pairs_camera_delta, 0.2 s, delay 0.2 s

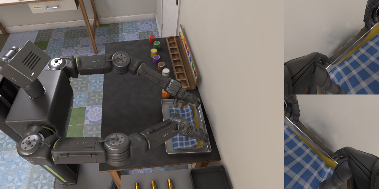R 270 220 1028, 9 61 78, 100 -8 -6, 72, tips 13 -3 104, 17 82 105, 3 82 105, -11 82 102, -23 82 89. L 266 75 1142, 9 62 78, -100 8 6, 72, tips 13 3 105, 18 -82 105, 4 -82 105, -11 -82 102, -23 -82 89. Base. Camera 998, -5 -61 -79

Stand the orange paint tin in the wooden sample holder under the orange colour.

R: position x=+2 y=-3 z=-4 grip=+1 thumb thumb_x=+0 thumb_y=-1 thumb_z=+0 index index_x=+0 index_y=+1 index_z=+0 middle middle_x=+0 middle_y=+0 middle_z=+0 ring ring_x=+0 ring_y=+0 ring_z=+0 little little_x=+0 little_y=+0 little_z=+0 | L: position x=+2 y=-4 z=-4 rotation rx=+0.0 ry=+0.0 rz=+0.0 grip=+1 thumb thumb_x=+0 thumb_y=+0 thumb_z=+0 index index_x=+0 index_y=+0 index_z=+0 middle middle_x=+0 middle_y=+1 middle_z=+0 ring ring_x=-1 ring_y=+1 ring_z=+0 little little_x=+0 little_y=+0 little_z=+0 | base forward=+0 left=+0 turn_left=+0.0
